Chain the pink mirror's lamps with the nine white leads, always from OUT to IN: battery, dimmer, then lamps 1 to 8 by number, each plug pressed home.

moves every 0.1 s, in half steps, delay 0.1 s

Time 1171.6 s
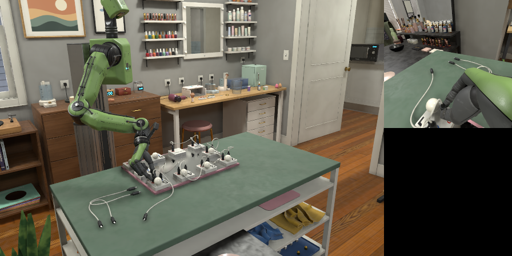C517 R456630520553578467441507420000t515536625i518557626m507545563r490543556e376578575

Rt499498500i500502500
R500502500t500497500i500503500
Rt500496500i500504500
Rt500495499i498506499m500499505r500498504
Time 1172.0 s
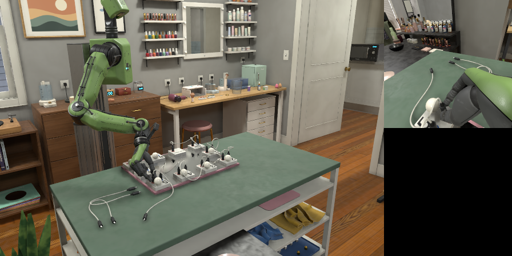C517 R456630520553578467441507420004t514533625i517559626m507545563r490543556e376578575

Rm500500506r500497506
Rm500500506r500497507
Rt501500500m499501504r500499506
Rm499500502
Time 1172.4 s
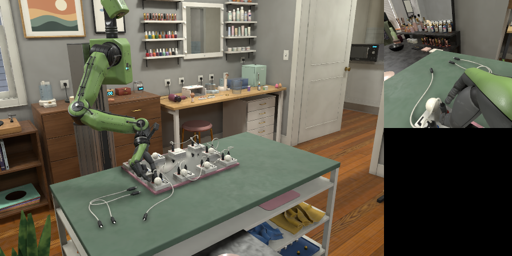C517 R456630520553578467441507420011t514529624i516565625m507544569r490540563e376578575

R503496497500502500500m500500502r500501502
R506494498m500500502
R506494498m500500502
Rm500500502
